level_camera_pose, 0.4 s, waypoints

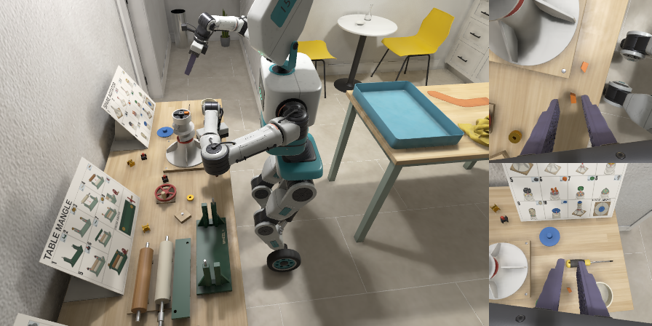R -272 681 1361, -44 90 4, 9 0 100, 21. L -134 909 977, -4 100 0, 88 3 47, 38. Base. Camera 1791, 1 69 72, 100 -1 0
R432670590456590504509500600021 L467727494496600500588503547038 B500500500

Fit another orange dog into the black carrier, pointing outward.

L468741492500600500592500540038
